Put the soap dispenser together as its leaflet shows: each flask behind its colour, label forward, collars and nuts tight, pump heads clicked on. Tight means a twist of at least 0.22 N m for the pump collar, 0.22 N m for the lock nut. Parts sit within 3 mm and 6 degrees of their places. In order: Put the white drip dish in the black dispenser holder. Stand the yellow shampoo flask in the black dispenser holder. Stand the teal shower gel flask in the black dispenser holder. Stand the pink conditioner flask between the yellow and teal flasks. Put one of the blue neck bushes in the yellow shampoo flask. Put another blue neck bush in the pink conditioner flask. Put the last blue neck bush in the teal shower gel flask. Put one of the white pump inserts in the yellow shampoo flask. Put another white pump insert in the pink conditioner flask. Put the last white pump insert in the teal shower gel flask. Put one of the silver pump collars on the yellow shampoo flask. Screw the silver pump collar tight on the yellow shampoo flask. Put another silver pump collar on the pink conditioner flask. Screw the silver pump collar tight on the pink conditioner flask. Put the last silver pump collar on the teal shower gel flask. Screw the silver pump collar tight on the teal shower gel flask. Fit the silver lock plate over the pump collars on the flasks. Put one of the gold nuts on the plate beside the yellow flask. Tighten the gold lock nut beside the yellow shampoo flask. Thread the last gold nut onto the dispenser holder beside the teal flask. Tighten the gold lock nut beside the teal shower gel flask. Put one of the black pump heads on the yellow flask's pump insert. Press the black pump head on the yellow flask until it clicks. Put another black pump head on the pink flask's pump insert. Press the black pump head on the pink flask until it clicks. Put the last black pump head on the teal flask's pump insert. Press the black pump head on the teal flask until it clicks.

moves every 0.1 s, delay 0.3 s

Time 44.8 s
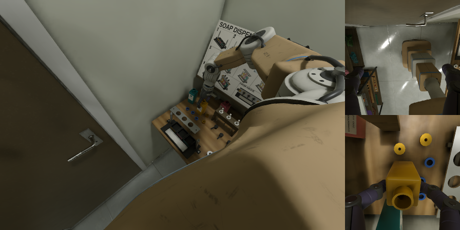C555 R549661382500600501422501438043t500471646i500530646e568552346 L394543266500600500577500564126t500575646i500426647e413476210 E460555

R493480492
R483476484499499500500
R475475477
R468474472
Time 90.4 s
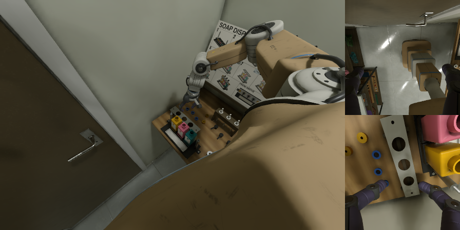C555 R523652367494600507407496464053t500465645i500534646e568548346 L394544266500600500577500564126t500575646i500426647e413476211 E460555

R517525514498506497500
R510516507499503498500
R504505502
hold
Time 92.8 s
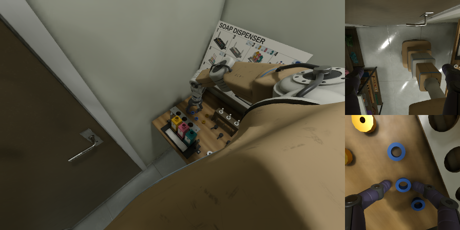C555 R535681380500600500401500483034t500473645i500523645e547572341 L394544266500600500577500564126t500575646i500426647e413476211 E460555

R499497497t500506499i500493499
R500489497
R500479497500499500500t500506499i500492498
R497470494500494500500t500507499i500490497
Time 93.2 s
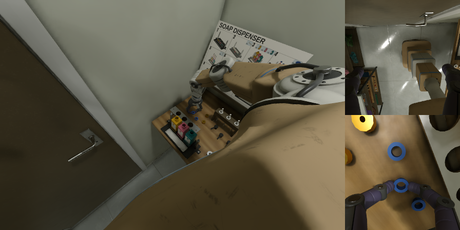C555 R535681380500600500401500483019t500480644i500515644e547572340 L394544266500600500577500564126t500575646i500426647e413476211 E460555

R492466490500488500500
R486465485500483500500e512470509
R480466480500482500500t500508497i500489496
R477467477499481500500
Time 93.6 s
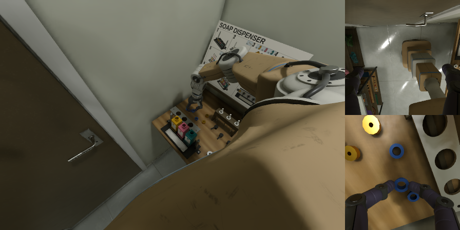C555 R534672379500600501403500477019t500480645i500516645e554565344 L394544266500600500577500564126t500575646i500426647e413476210 E460555

R475469476499481500500
R474472475499481500500
R474474474499481500500
R473475472499482500500
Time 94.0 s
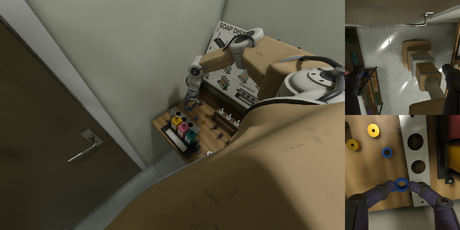C555 R525659371500600501413500451019t500481645i500516645e559553347 L394544266500600500577500564126t500575646i500426647e412476210 E460555

R473476470500482499500
R475480470500483499500e481489502
R477486471499487500500e481492501
R485494475499492500500e485499500
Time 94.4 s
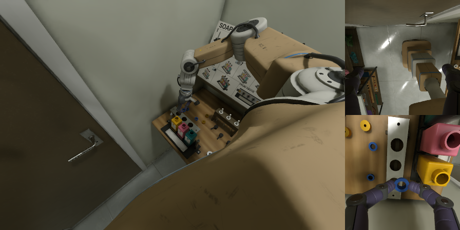C555 R512647358500600501432501426019t500481645i500516645e555545348 L394544266500600500577500564126t500575646i500426647e412476210 E460555

R493502481e489502500
R497503489e493503500
hold
hold
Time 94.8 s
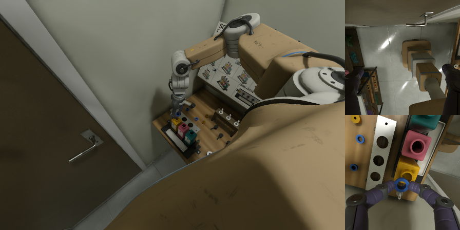C555 R506645349500600501443500418019t500481645i500516645e551544349 L394545266500600500577500564126t500575646i500426647e412476210 E460555

hold
hold
R500501499
R500503499
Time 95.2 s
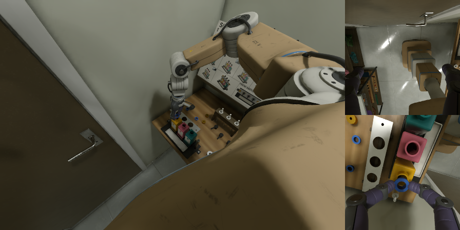C555 R505644347500600500443500418019t500481645i500516645e549544349 L394543266500600500577500564126t500575646i500426647e413476211 E460555

R500504499
R499504499
R499503499
R500503498
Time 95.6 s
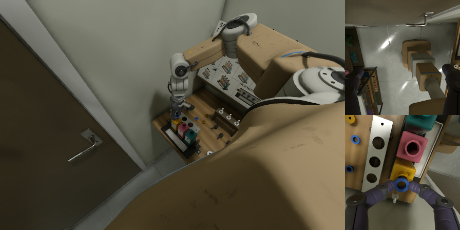C555 R505646348500600500442500418019t500481645i500516645e549545349 L394544266500600500577500564126t500575646i500426647e413476211 E460555

R500504498
R500504499
R501504499
R501504499
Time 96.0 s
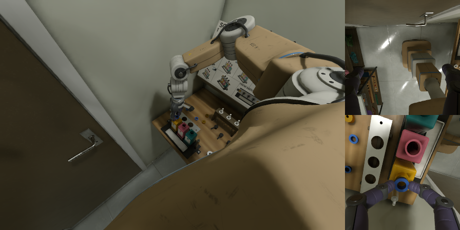C555 R505648348500600500443500418019t500481645i500516645e548546349 L394544266500600500577500564126t500575646i500426647e413476211 E460555

hold
R500498499
hold
hold
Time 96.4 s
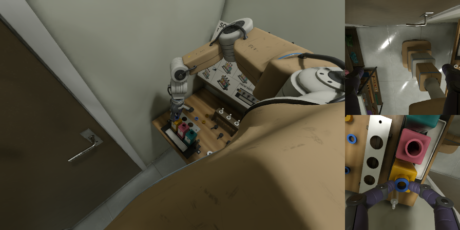C555 R505650348500600500443500418019t500481645i500516645e548547349 L394544266500600500577500564126t500575646i500426647e413476211 E460555

hold
hold
hold
Rt500505499i500492498
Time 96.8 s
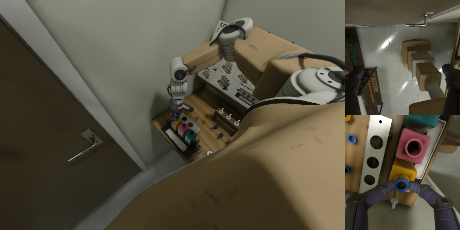C555 R505650348500600500443500418019t500481645i500516645e548547348 L394544266500600500577500564126t500575646i500426647e413476211 E460555

Rt500501500i500498500
Rt500498500i500501500
Rt500497500i500503500
Rt500496500i500505500
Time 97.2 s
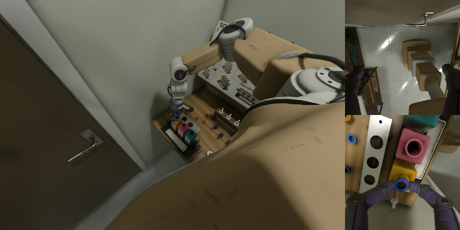C555 R505649348500600500443500418020t500480645i500516645e548547349 L394544266500600500577500564126t500575646i500426647e413476211 E460555

Ri500504500
hold
Rt500499500i500503500
R500496498t500498500i500504501
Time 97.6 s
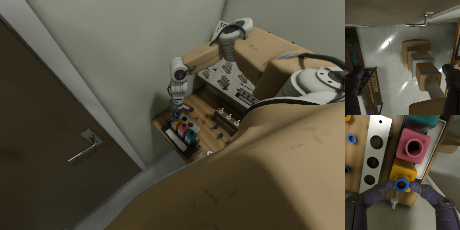C555 R505650348500600500443500418027t500477646i500520645e548547348 L394544266500600500577500564126t500575646i500426647e413476211 E460555

R501488498501501500500
R502482501501503500500i500503501
R506483509501506500500
R511489517502509501500
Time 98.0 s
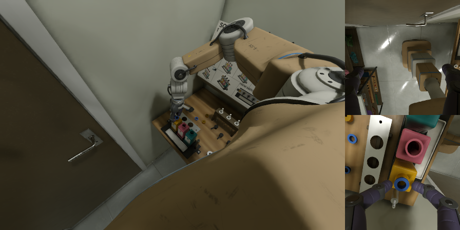C555 R505649348500600500442500418032t500475646i500523646e548547348 L394544266500600500577500564126t500575646i500426647e413476211 E460555

R517496527504513501500
R520502533504516501500
R522508535504517501500
R521512535505517502500
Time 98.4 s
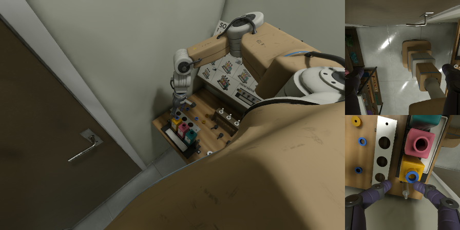C555 R509643356499600504432502427035t500474646i500525646e555543349 L394544266500600500577500564126t500575646i500426647e413476211 E460555

R520515533505517502500
R518518531505517502500
R517522529505517503500
R515526525505516504500
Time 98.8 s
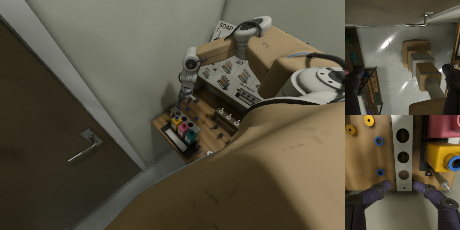C555 R517648369498600509417504444035t500474646i500525646e559546348 L394544266500600500577500564126t500575646i500426647e413476210 E460555

R513531521505516504500e491520497
R510532516505515503500e487523496
R505527509504512503500
R502520503503509502500
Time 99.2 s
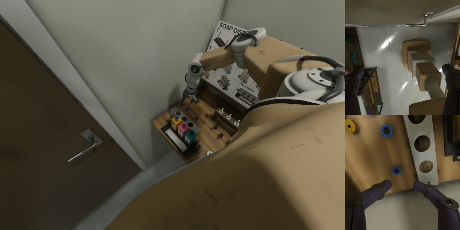C555 R524659382497599516406503467035t500474646i500525646e560552347 L394543266500600500577500564126t500575646i500426647e413476210 E460555

R500509499
R499502497501501501500
hold
R500498498
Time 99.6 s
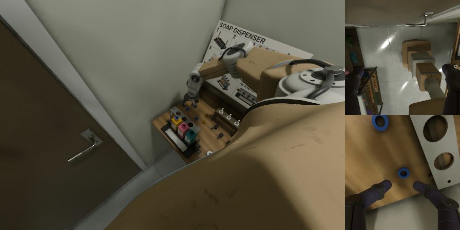C555 R527670387497598520401501483035t500474646i500525646e556561345 L394543266500600500577500564126t500575646i500426647e413476210 E460555

R499500498
R499508499
R499515500500499500500
R499516500
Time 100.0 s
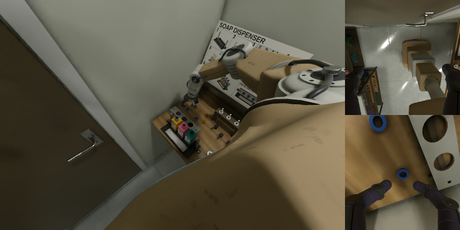C555 R527671387497598521401500484035t500474646i500525646e556562345 L394543266500600500577500564126t500575646i500426647e413476210 E460555

R500513500
R500510499
R500508499
R500503499
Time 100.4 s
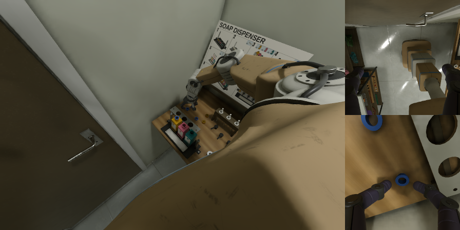C555 R526678387496598520402500483035t500474646i500525646e551568342 L394543266500600500577500564126t500575646i500426647e413476210 E460555

hold
R500499498
Ri500502501
Rt500504501i500496501
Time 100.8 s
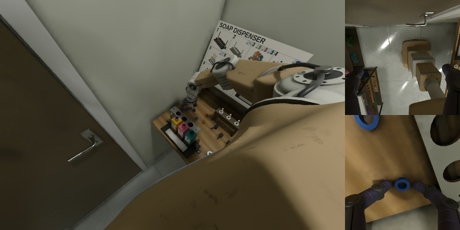C555 R526681388496598520402500483035t500474646i500525646e549570341 L394543266500600500577500564126t500575646i500426647e413476211 E460555

hold
Rt500504500i500496500
Rt500506500i500494500
Rt500506500i500494500
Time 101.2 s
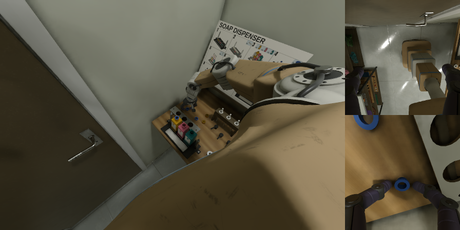C555 R526680388496598521402500483032t500475646i500524647e549570342 L394543266500600500577500564126t500575646i500426647e413476211 E460555

hold
Rt500506500i500495500
Rt500503499i500497499
Rt500506498i500492497
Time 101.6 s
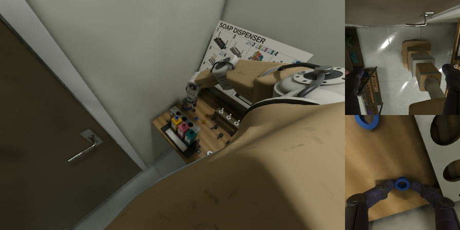C555 R526680388497598521402500483023t500479647i500519647e549570341 L394544266500600500577500564126t500575646i500426647e413476211 E460555

Rt500509496i500486495
R500497497t500510496i500485494
R499488497t500510496
R500478497501499500500t500507497i500489496
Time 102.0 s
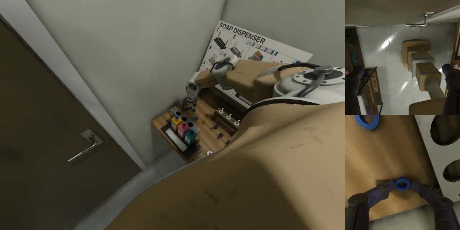C555 R526680388497598521401500483021t500481646i500518647e549570341 L394544266500600500577500564126t500575646i500426647e413476211 E460555

R500471492500496500500t500504499i500493498
R499467485500492500500t500505499
R496465475500489500500t500506498i500491497e523471507
R492463465500488500500t500508497i500490496
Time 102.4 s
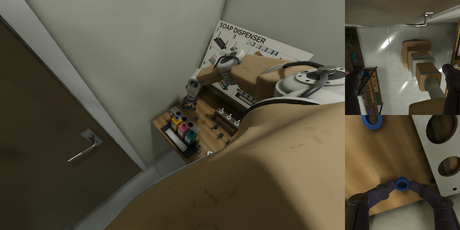C555 R526675387496598521402500481019t500482646i500517646e553566343 L394543266500600500577500564126t500575646i500426647e413476210 E460555

R490466461499488500500t500509497i500488496
R490469459499487500500t500509497i500487495
R489471457499487500500t500510497i500486495
R488473456499487500500
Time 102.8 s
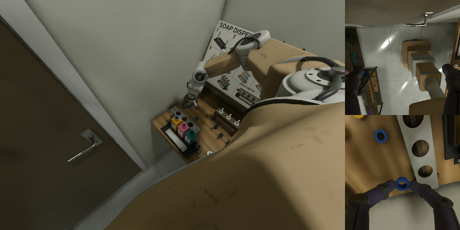C555 R523660376493598521406500466019t500482646i500517646e564554346 L394543266500600500577500564126t500575646i500426647e413476210 E460555

R488475455499487499500
R489478454499488499500
R490483454500489500500
R492489457500491500500e486498504
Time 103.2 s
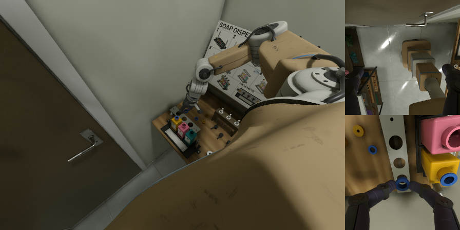C555 R519648357489598519414500448019t500482646i500517646e571548346 L394543266500600500577500564126t500575646i500426647e413476211 E460555

R496498468
R500504480499499499500t500508497i500487495
R501503489t500506498i500491497
Rt500504498i500494498
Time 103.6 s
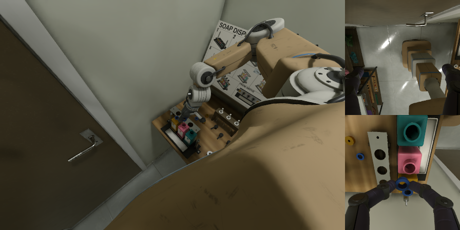C555 R515642340486597517423500436019t500482646i500517646e568546347 L394544266500600500577500564126t500575646i500426647e413476211 E460555

hold
hold
R500500499i500493498
R500502499
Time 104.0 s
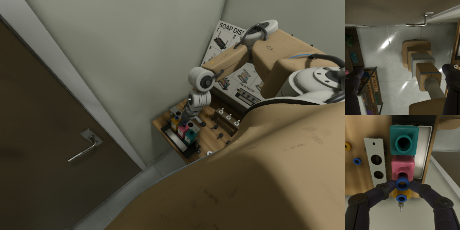C555 R515644336487598516423500436020t500481646i500518646e565548347 L394544266500600500577500564126t500575646i500426647e413476211 E460555

R500503499499500500500
R499504499
R499504499
R499504499
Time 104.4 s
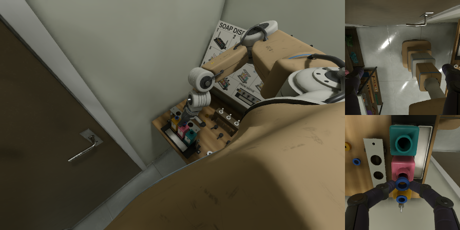C555 R515645336487598516423500436020t500481646i500518647e565548347 L394544266500600500577500564126t500575646i500426647e413476211 E460555

R500504499
R500504498
R500504498
R500504499
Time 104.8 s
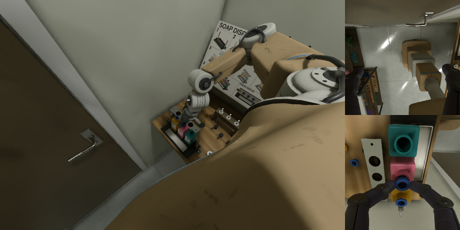C555 R515647336487598515423500436020t500481646i500518647e565549347 L394544266500600500577500564126t500575646i500426647e413476211 E460555

R500503499
Rt500504499i500492498
R500498498t500505499i500491497
hold
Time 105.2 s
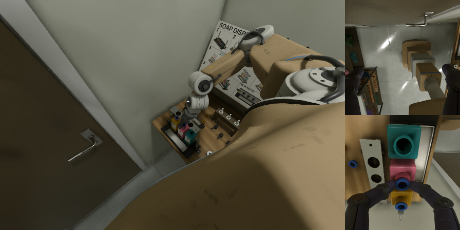C555 R515649336487598515423500436020t500482646i500518646e565551347 L394544266500600500577500564126t500575646i500426647e413476211 E460555

hold
Rt500506498
hold
hold
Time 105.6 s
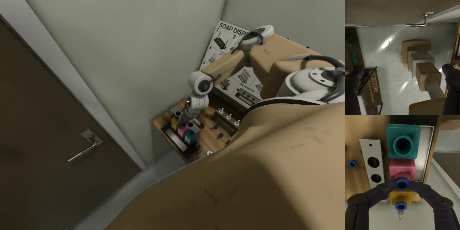C555 R514649336487598515423500436020t500481646i500517646e565551347 L394544266500600500577500564126t500575646i500426647e413476211 E460555

Rt500504499i500495498
Rt500501500i500499500
Rt500498500i500502500
Rt500496500i500504500
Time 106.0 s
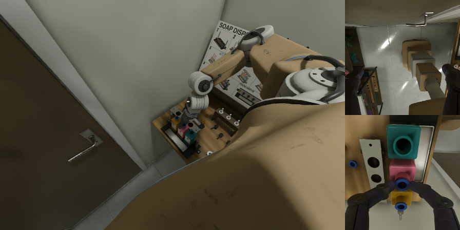C555 R515649336487598515423500436020t500481646i500517646e565551347 L394544266500600500577500564126t500575646i500426647e413476211 E460555

Rt500492500i500507500
Rt500493500i500507500
Rt500496500
hold
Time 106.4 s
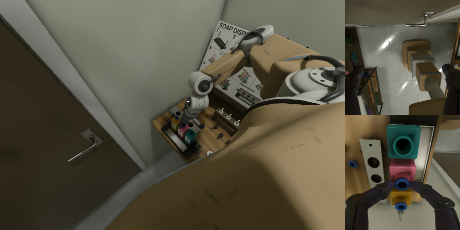C555 R515649336487598515423500436025t500478646i500520646e565551347 L394544266500600500577500564126t500575646i500426647e413476211 E460555

R500495499
R500488499500501500500
R503483502499503500500
R508485508498506500500
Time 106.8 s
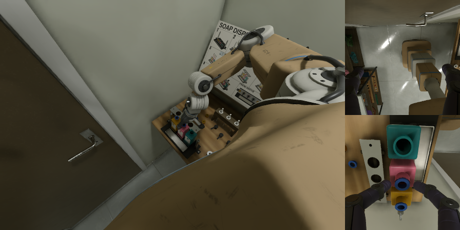C555 R515649336487598515423500436037t500473646i500526647e565551347 L394544266500600500577500564126t500575646i500426647e413476211 E460555

R514491515497509499500
R520497523496513499500
R523503528495516499500
R524509529495516499500
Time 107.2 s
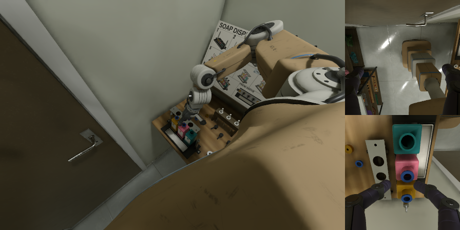C555 R517644339488598514419498441037t500473646i500526647e568547347 L394544266500600500577500564126t500575646i500426647e413476211 E460555

R524513528496516499500
R522516526496516499500
R521519525496517498500
R520523523496517498500
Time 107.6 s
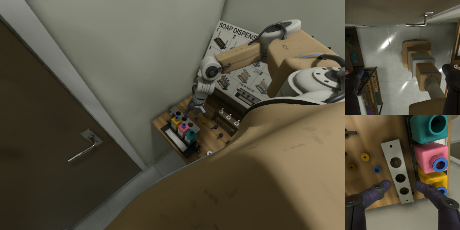C555 R527647351492599509408496462037t500473646i500526647e577546344 L394544266500600500577500564126t500575646i500426647e412476211 E460555

R518527520497517498500e485510504
R514530516497517498500e480515504
R510529512498515498500
R505525505498512498500
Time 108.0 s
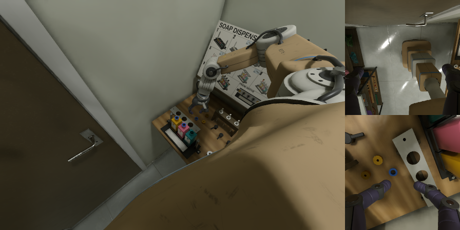C555 R536657362496600503401497487037t500473646i500526647e577549343 L393544266500600500577500564126t500575646i500426647e412476211 E460555

R502517501499508498500
R500507499
hold
R500498498
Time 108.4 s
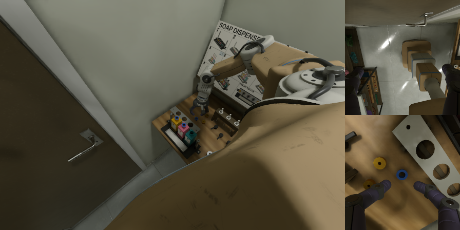C555 R540669367499600499400500507037t500473646i500526647e569557344 L394544266500600500577500564126t500575646i500426647e412476210 E460555

hold
R500501498
R500509498501500500500
R500515498
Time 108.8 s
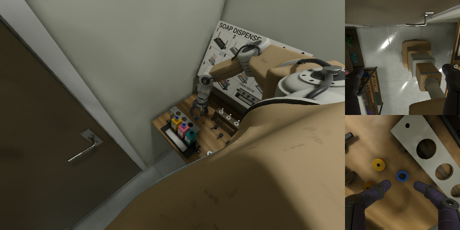C555 R540671367500600499400500509037t500473646i500526647e568558344 L394544266500600500577500564126t500575646i500426647e412476210 E460555

R500516499
R500514499
R500512498
R500508498
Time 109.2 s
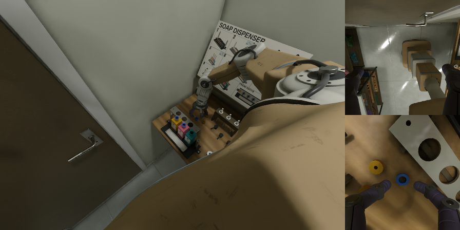C555 R540677367500600500400500509037t500473646i500526647e565563343 L394544266500600500577500564126t500575646i500426647e412476210 E460555

hold
hold
hold
Rt500505500i500496500
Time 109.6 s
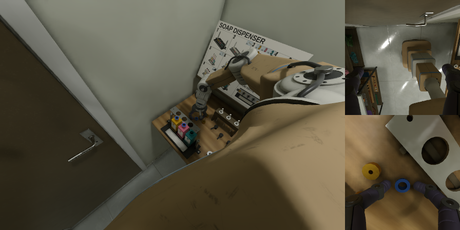C555 R540681367500600500400500509037t500473646i500526646e563566342 L394544266500600500577500564126t500575646i500426647e412476211 E460555

hold
Rt500505500
Rt500505500i500496500
Rt500505500i500496500
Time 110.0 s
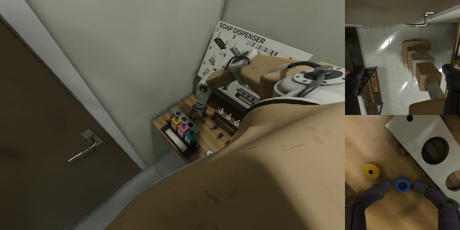C555 R540681367500600500400500509034t500475646i500525646e563566343 L394544266500600500577500564126t500575646i500426647e412476211 E460555

Rt500505500i500496500
Rt500505500i500496500
Rt500506500i500496500
Rt500503499i500498499
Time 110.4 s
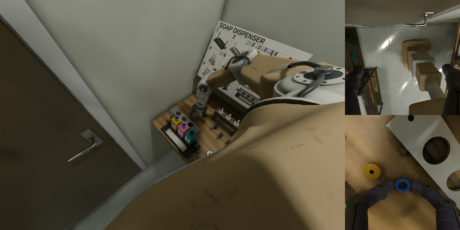C555 R540681367501600500400501509024t500479646i500520646e563566343 L394544266500600500577500564126t500575646i500426647e412476211 E460555

Rt500506497i500493497
Rt500509496i500487495
Ri500487495
R500495498
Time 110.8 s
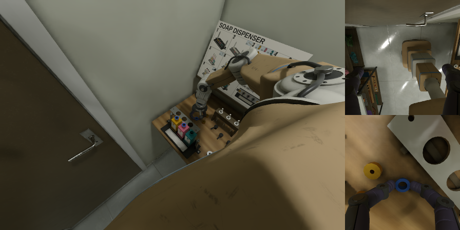C555 R540681367501600500400501509022t500481646i500519646e563566343 L394544266500600500577500564126t500575646i500426647e412476211 E460555

R500486498
R500476496500497500500i500488496
R500468491500488500500
R497464482500479500500
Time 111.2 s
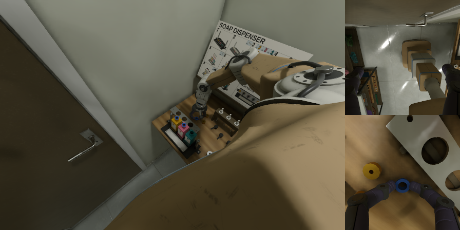C555 R540680367500600500400500509019t500482645i500518646e563565342 L394544266500600500577500564126t500575646i500426647e412476211 E460555

R493461472500473500500
R489460464500470500500e513475502
R487463460499470500500
R485467457499470500500
